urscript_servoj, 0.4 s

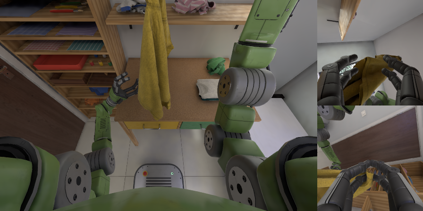R joints 6 46 85 28 152 -143 51, 420 5 1476, -11 95 -29, 26 31 91, 0, tips 18 -4 146, 18 5 147, -18 8 145, -18 -9 145. L joints 18 -29 80 29 164 -111 114, 512 128 1099, 32 -73 61, -25 55 79, 59, tips 19 38 146, 18 -37 146, -18 -38 147, -18 38 146. Torso joints 673. Base. Head 0 57. Camera 103 0 1506, 54 0 -84, 0 -100 0
servoj([0.0987, 0.8002, 1.4846, 0.4911, 2.6453, -2.4968, 0.8950]) # right
rq_move(255) # right
set_thumb([0.018, -0.004, 0.146]) # right
set_index([0.018, 0.005, 0.147]) # right
set_middle([-0.018, 0.008, 0.145]) # right
set_ring([-0.018, -0.009, 0.145]) # right
servoj([0.3112, -0.5098, 1.4042, 0.5059, 2.8613, -1.9395, 1.9969]) # left
rq_move(135) # left
set_thumb([0.019, 0.038, 0.146]) # left
set_index([0.018, -0.037, 0.146]) # left
set_middle([-0.018, -0.038, 0.147]) # left
set_ring([-0.018, 0.038, 0.146]) # left
set_torso([0.673])
set_base([0.000, 0.000, 0.0000])
set_head([-0.0008, 0.9995])

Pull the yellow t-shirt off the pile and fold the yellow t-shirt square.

set_thumb([0.018, 0.022, 0.130]) # right
set_index([0.018, -0.032, 0.121]) # right
set_middle([-0.018, -0.024, 0.124]) # right
set_ring([-0.018, 0.024, 0.124]) # right
servoj([0.2957, -0.5298, 1.4309, 0.5156, 2.8331, -1.9005, 1.9850]) # left
rq_move(138) # left
set_thumb([0.019, 0.037, 0.146]) # left
set_index([0.018, -0.037, 0.147]) # left
set_middle([-0.018, -0.037, 0.147]) # left
set_ring([-0.018, 0.037, 0.146]) # left
